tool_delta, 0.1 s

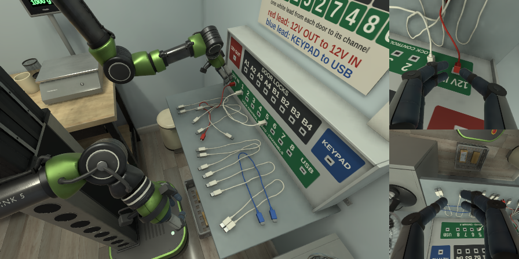R -68 491 153, 32 93 18, -50 0 87, 23, tips 0 -21 146, 12 20 147, -12 20 147. L 123 527 755, 46 89 -2, -36 21 91, 19, tips 0 18 144, 12 -18 146, -12 -18 146. Base. Camera 657, -4 76 64, 100 5 0

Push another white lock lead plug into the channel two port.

R500500500500500500501t500500500i500500500m500500500 L529491474517468444503t500502501i500499501m500498500
